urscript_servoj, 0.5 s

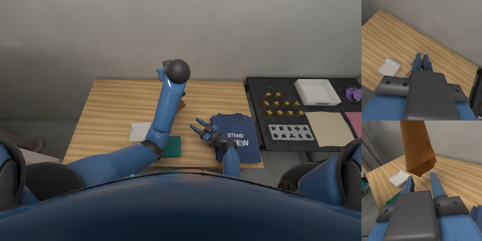R joints 7 -21 102 84 -54 -93, 442 -81 1027, 66 73 -17, 74 -67 0, 44. L joints -31 25 118 -37 -106 29, 582 69 1269, 68 27 -68, 37 -93 0, 7. Torso joints 836. Base. Head 0 63. Camera 94 0 1742, 46 0 -89, 0 -100 0
servoj([0.1262, -0.3623, 1.7879, 1.4630, -0.9435, -1.6262]) # right
rq_move(135) # right
servoj([-0.5339, 0.4385, 2.0654, -0.6492, -1.8527, 0.5123]) # left
rq_move(235) # left
set_torso([0.836])
set_base([0.000, 0.000, 0.0000])
set_head([0.0014, 1.0981])

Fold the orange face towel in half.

rq_move(234) # left
set_base([0.000, 0.000, -0.0001])
